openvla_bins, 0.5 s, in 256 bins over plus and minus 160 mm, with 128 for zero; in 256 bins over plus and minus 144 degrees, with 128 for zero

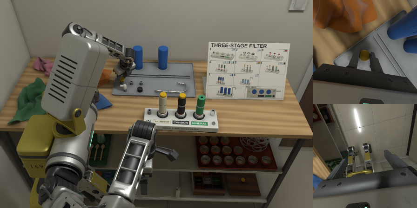R -36 229 955, -1 72 69, -1 69 -72, 110. L -196 -149 1656, -27 44 85, 77 -44 47, 30. Base. Camera 1938, 1 -72 -69

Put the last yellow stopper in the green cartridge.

128 128 128 128 128 128 255 165 108 72 128 136 136 47 128 128 128
